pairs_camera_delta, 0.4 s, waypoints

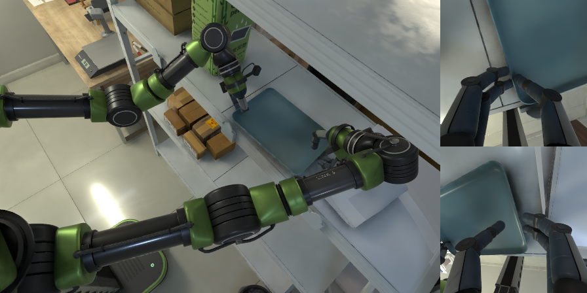R 286 19 734, -12 25 96, 48 86 -16, 28, tips 0 -23 145, 12 22 147, -12 22 147. L 69 -129 832, 24 47 85, 36 77 -53, 1, tips 0 8 144, 12 -15 146, -12 -5 146. Camera 1288, 7 -49 -87

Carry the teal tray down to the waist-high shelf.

R: position x=-3 y=+14 z=+17 rotation rx=+0.1 ry=-0.1 rz=+0.0 grip=+1 thumb thumb_x=+0 thumb_y=+0 thumb_z=+0 index index_x=+0 index_y=+0 index_z=+0 middle middle_x=+0 middle_y=+0 middle_z=+0 | L: position x=+2 y=-1 z=+1 rotation rx=-3.0 ry=-3.9 rz=-6.2 grip=+27 thumb thumb_x=+0 thumb_y=+14 thumb_z=+1 index index_x=+0 index_y=-12 index_z=+0 middle middle_x=+0 middle_y=-18 middle_z=+0
